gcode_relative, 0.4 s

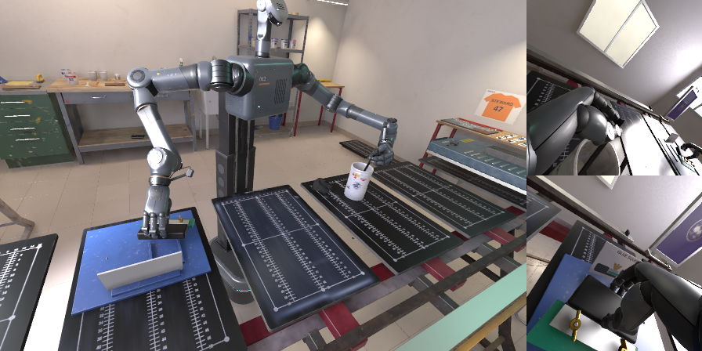R 261 -595 83, 1 -3 -100, 75 -66 3, 46, tips 15 14 124, 26 76 125, 6 77 125, -15 77 121. L 548 234 212, -34 -91 -24, -94 33 8, 0, tips 17 -39 124, 24 -54 124, 6 -52 125, -14 -43 56. Base. Camera 884 -807 648, -60 63 -50, 69 72 8

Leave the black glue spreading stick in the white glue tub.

T1 G91 G1 X-57.7 Y-79.1 Z-5.7 A3.2 B5.5 C-3.3 S31.3
T2 G91 G1 X0.0 Y0.0 Z0.0 A0.0 B0.0 C0.0 S0.2
